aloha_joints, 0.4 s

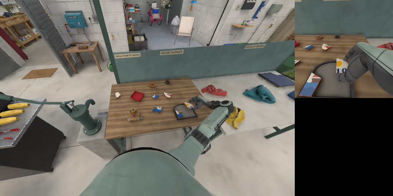R joints 55 46 51 51 -88 -31, 610 -419 54, 13 58 -81, 98 -17 3, 37, tips 19 18 149, 19 94 150, 8 54 76, -14 52 67. Torso joints 610. Base. Camera 109 -6 738, 67 -5 -74, -7 -100 0
[0.967, 0.807, 0.882, 0.888, -1.542, -0.542, 0.32, 0.019, 0.018, 0.149, 0.019, 0.094, 0.150, 0.008, 0.054, 0.076, -0.014, 0.052, 0.067, 0.610, 0.000, 0.000, 0.000]

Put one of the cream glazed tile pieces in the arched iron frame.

[0.969, 0.797, 0.886, 0.894, -1.530, -0.546, 0.19, 0.021, 0.034, 0.147, 0.021, 0.078, 0.148, 0.008, 0.054, 0.076, -0.014, 0.052, 0.067, 0.610, 0.000, 0.000, 0.000]
